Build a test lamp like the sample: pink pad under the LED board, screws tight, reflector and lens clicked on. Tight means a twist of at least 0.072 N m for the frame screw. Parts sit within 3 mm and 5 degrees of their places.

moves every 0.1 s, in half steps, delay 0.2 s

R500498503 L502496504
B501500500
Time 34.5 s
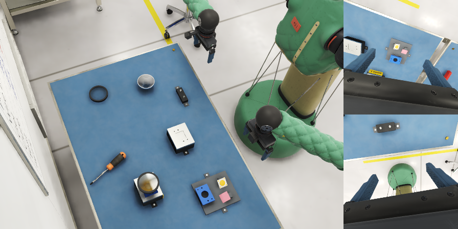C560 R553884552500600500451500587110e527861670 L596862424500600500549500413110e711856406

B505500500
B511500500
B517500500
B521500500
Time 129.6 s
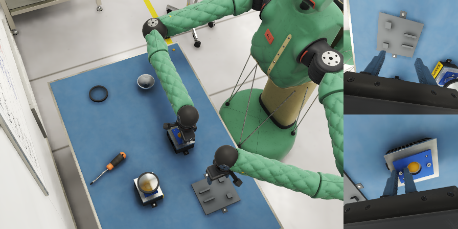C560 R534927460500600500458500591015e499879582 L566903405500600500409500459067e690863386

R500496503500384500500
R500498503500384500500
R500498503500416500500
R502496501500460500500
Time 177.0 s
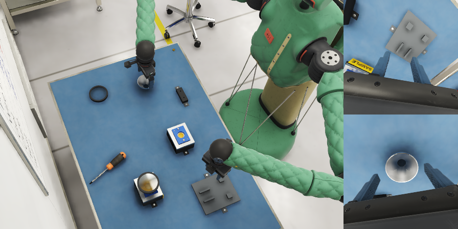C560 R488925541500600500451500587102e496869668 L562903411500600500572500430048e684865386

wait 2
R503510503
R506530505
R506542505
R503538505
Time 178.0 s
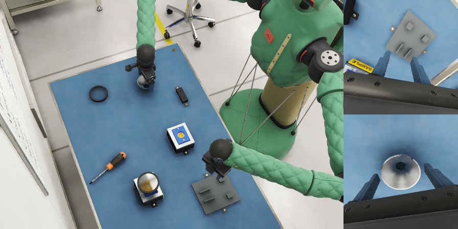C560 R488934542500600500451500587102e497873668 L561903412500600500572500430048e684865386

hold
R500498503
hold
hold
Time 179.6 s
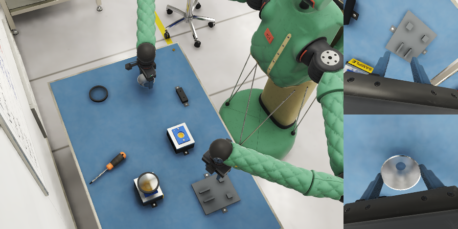C560 R491926537500600500451500587081e495870661 L562903412500600500572500430048e684865386

R552468411e483490394
R554470412e487494392
R555470413
R554470412
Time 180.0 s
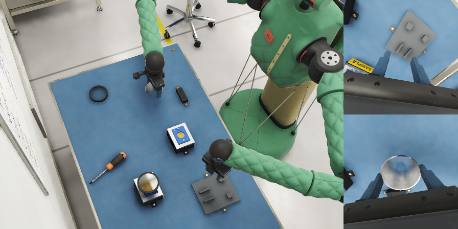C560 R500920521500600500451500587081e492868647 L561903411500600500572500430048e684865386

R555468410
R555472410
R555478410
R556482406
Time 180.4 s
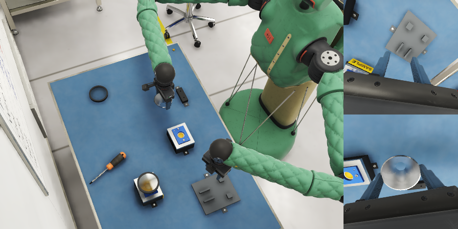C560 R512914500500600500451500587081e490866622 L561903411500600500572500430048e684865386

R555484408
R554486412
R551498418
R545510428
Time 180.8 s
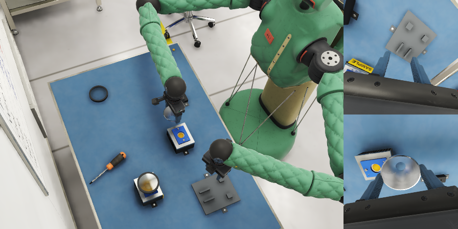C560 R522911483500600501451500587081e492865605 L562903411500600500572500430048e684865386

R529526454
R511534483
R502524501
hold
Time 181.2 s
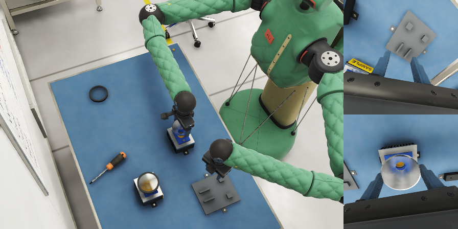C560 R530913467500600501451499587081e496866589 L562903411500600500572500430048e684865386

hold
hold
R500498503
hold
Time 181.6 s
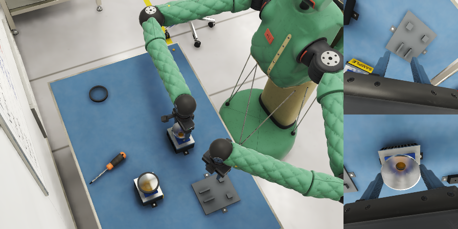C560 R531917467500600500451500587081e496867589 L561903412500600500572500430048e684865386

hold
R499496504
hold
hold
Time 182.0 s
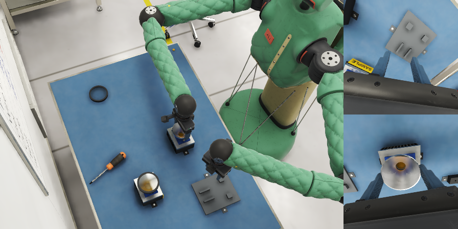C560 R530917467500600500451500587081e496868589 L562903411500600500572500430048e684865386

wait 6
R503496503
hold
hold
R502496501
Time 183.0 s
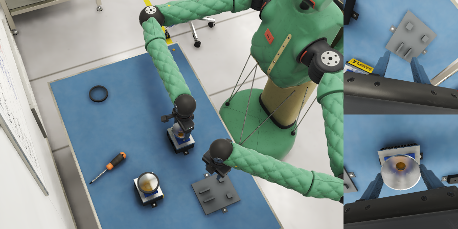C560 R530917467500600500451500587081e496868589 L562903411500600500572500430048e684865386

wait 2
R503502503
R503506503
R503508503
R502506504
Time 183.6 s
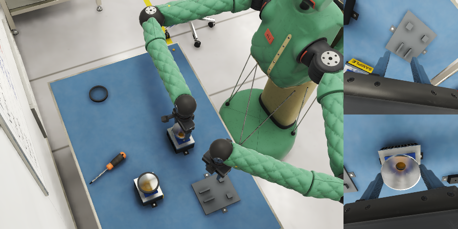C560 R531917467500600500451500587081e496868589 L562903411500600500572500430048e684865386

R503508503
R502508501
hold
hold
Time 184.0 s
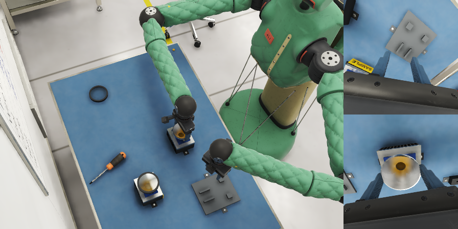C560 R531919467500600500451500587081e496869589 L561903412500600500572500430048e684865386

hold
R502500501
R502498501
R502496501
R502494501
R502492501
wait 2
R502496504
hold
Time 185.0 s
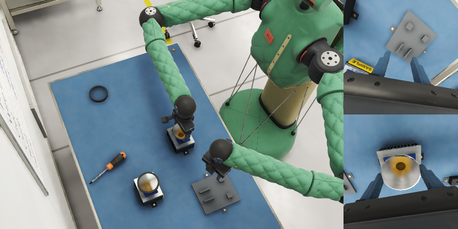C560 R531919468500600500451500587081e496869589 L562903411500600500572500430048e684865386

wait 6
R500496503500500500518
hold
hold
hold
R500492503
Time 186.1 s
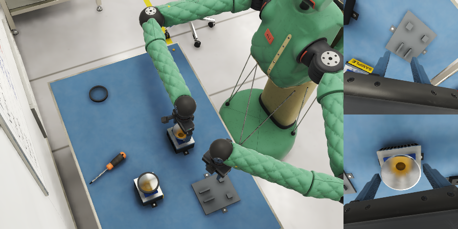C560 R531919468500600500451500587099e496869589 L562903412500600500572500430048e684865386

R500468503
R492446509500500500512
R462448526
R430470546
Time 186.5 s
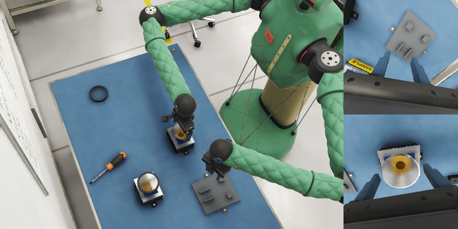C560 R530916468500600500451500587099e496868589 L561903411500600500572500430048e684865386

R410488557
R401498561
R401506561
R404512560
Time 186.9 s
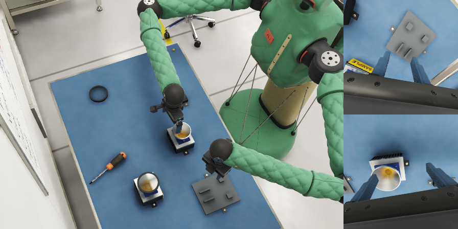C560 R516910476500600500451500587110e493864599 L561903412500600500572500430048e684865386

R406516559
R405522559
R405524559
R404526560
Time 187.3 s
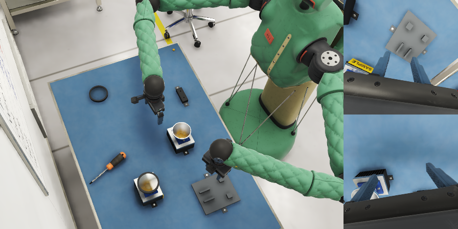C560 R494914490500600500451500587110e491866616 L562903411500600500572500430048e684865386

R408526559
R410528557
R406528559
R404526560
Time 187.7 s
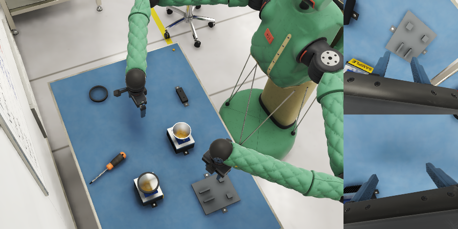C560 R477920500500600500451500587110e490868625 L561903412500600500572500430048e684865386

R406526559
R408526559
R408526559
R408526559
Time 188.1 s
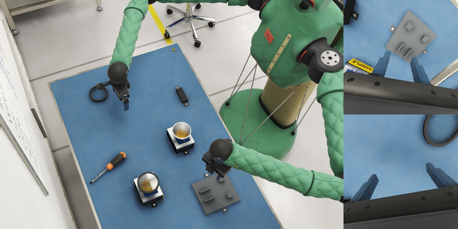C560 R458926512500600500451500587110e491870634 L561903412500600500572500430048e684865386

R411526556
R418524551
R434518541
R453512531
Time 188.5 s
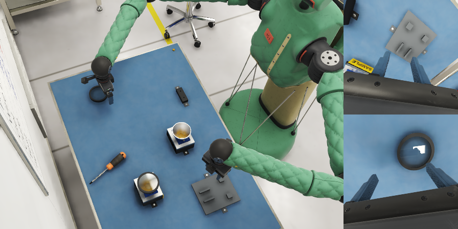C560 R439932523500600500451500587110e491872639 L561903412500600500572500430048e684865386

R477504517
hold
hold
hold
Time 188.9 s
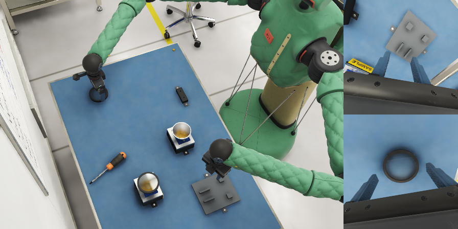C560 R431934528500600500451500587110e491873640 L561903411500600500572500430048e684865386

R503516503
R503534503
R503540503
R500528503
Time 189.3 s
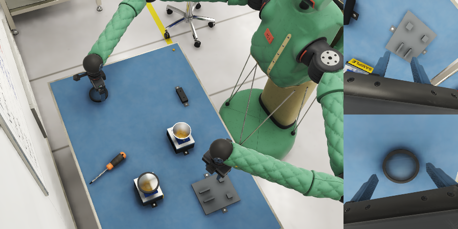C560 R431937528500600500451500587110e491874640 L562903412500600500572500430048e684865386

R502516501
hold
hold
R500496503500500500473
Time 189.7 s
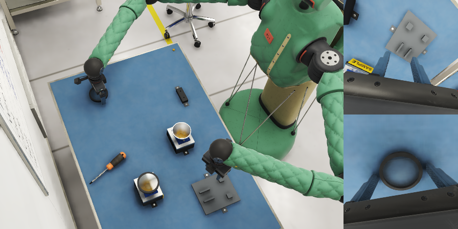C560 R431942528500600500451500587110e492877640 L561903412500600500572500430048e684865386

hold
hold
hold
hold
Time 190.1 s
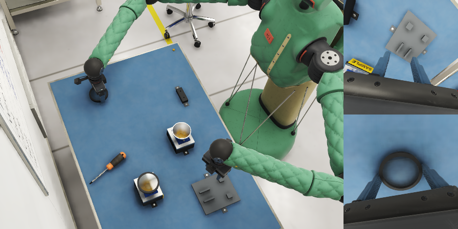C560 R431942528500600500451500587091e492877640 L562903411500600500572500430048e684865386

hold
R506472500e499490486
R515448494e498478487
R543438477
R573450460
R592460447
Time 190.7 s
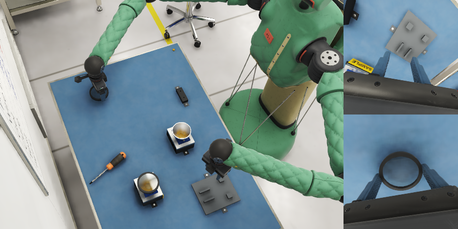C560 R433936527500600500451500587091e491874640 L561903412500600500572500430048e684865386

R596464445
R598466444
R600466444498500499500
R599466445
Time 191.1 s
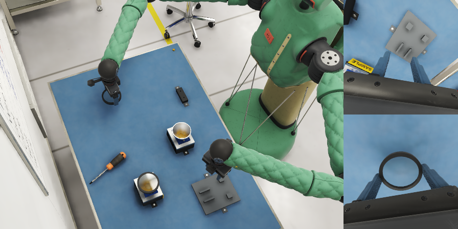C560 R454927514499600500451499587091e491871636 L562903411500600500572500430048e684865386

R599468445
R600466443
R598468444
R599466442
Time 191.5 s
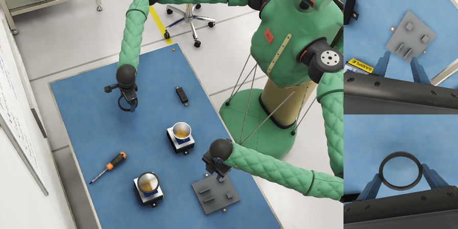C560 R471922504500600500451500587091e490869631 L562903412500600500572500430048e684865386

R598466444
R598466447
R600466443e507486424
R598470444
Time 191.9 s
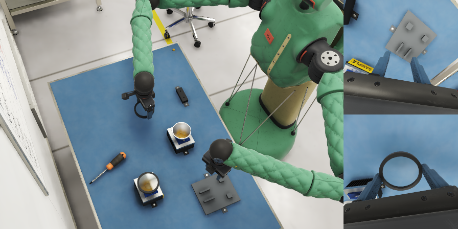C560 R491916492500600500451500587091e490868620 L562903411500600500572500430048e684865386

R600472443
R600478443
R599482445
R595490447
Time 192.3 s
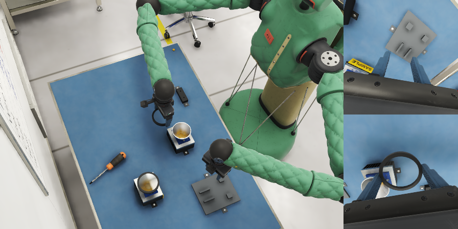C560 R511910479500600500451500587091e492864606 L562903411500600500572500430048e684866386

R585502452
R557522470
R526536488
R504528501
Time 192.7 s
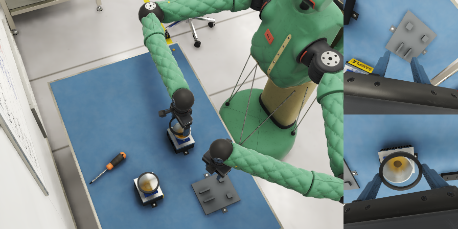C560 R529910468500600500451500587091e495864591 L562903411500600500572500430048e684866386

hold
hold
hold
hold
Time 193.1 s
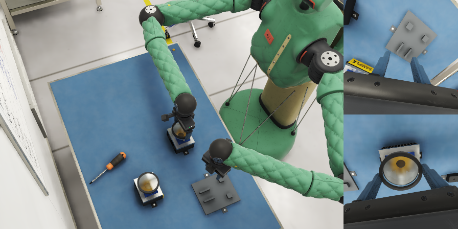C560 R531915467500600500451500587091e496867589 L561903412500600500572500430048e684866386

R500498503
hold
hold
R500498503
hold
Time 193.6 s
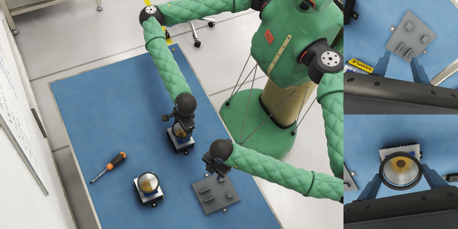C560 R531915467500600500451500587091e496867589 L562903411500600500572500430048e684866386

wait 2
R500502503
R500506503
R500508503
R502508501
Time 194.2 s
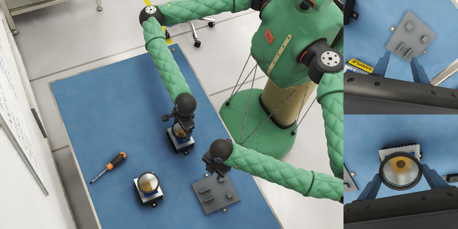C560 R531916467500600500451500587091e496867589 L562903411500600500572500430048e684866386

R503508503
R503506503
hold
R502504501
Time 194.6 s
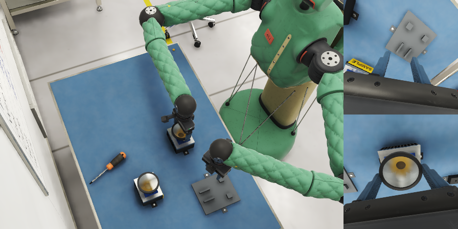C560 R531918467500600500451500587091e496868589 L561903412500600500572500430048e684866386

hold
hold
R502502501
R502498501
R502496501
R502494501
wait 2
R502494501500500500518
hold
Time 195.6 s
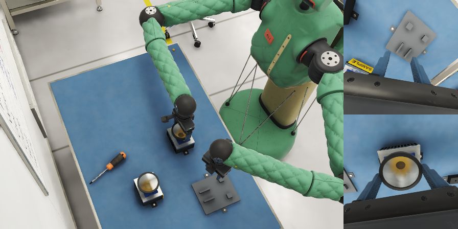C560 R531918467500600500451500587091e496868589 L561903411500600500572500430048e684866386

hold
hold
R500484506
R500462506
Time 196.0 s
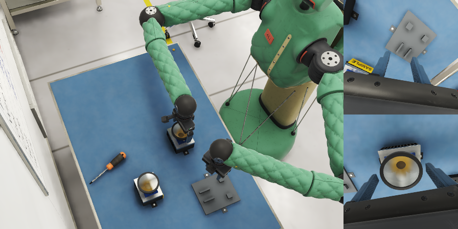C560 R531917467500600501451499587109e496868589 L562903411500600500572500430048e684866386

R493442520
R481436550
R469438576
R462444588
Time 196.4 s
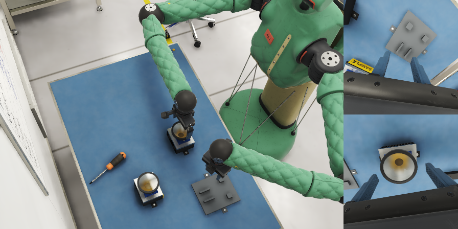C560 R529908472500600500451500587109e495863593 L562903411500600500572500430048e684866386

R463450590
R463452590500500500500
R471460575
R478470557
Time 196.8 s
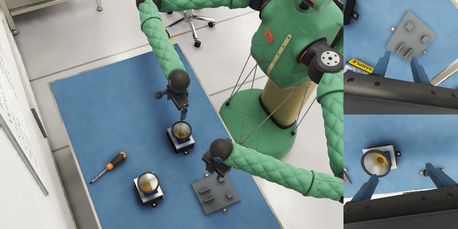C560 R522899487500600500451500587109e492860607 L561903412500600500572500430048e684866386

R486480538
hold
hold
hold
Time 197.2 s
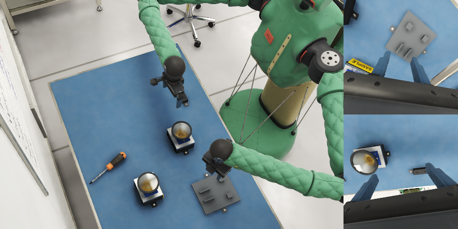C560 R518893498500600500451500587109e490857619 L562903411500600500572500430048e684866386

hold
hold
hold
hold
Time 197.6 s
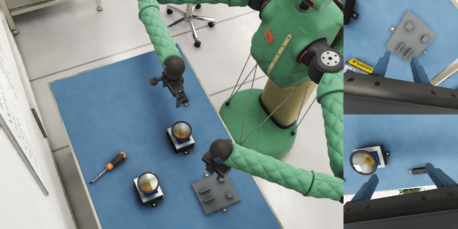C560 R518894497500600500451500587109e490857619 L561903411500600500572500430048e684866386

hold
hold
hold
hold
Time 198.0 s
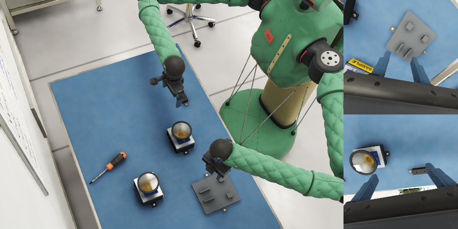C560 R518894498500600500451500587109e490857619 L561903412500600500572500430048e684866386

done
